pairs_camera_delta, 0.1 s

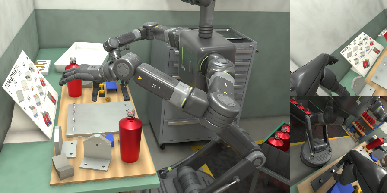R -119 -81 1652, -5 89 46, 65 37 -66, 9, tips 15 30 124, 15 64 126, 6 43 74, -10 40 66, -21 39 60. L -224 -25 1007, -46 67 58, 84 55 2, 96, tips 15 12 123, 21 -106 124, 4 -106 125, -13 -107 122, -28 -104 102. Base. Camera 762, 5 -89 -46

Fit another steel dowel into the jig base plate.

R: position x=-1 y=+3 z=+4 rotation rx=-0.1 ry=-0.3 rz=+0.1 grip=+1 index index_x=+0 index_y=+1 index_z=-1 middle middle_x=+0 middle_y=+0 middle_z=+0 ring ring_x=+0 ring_y=+0 ring_z=+0 little little_x=+0 little_y=+0 little_z=+0 | L: position x=+0 y=+0 z=+0
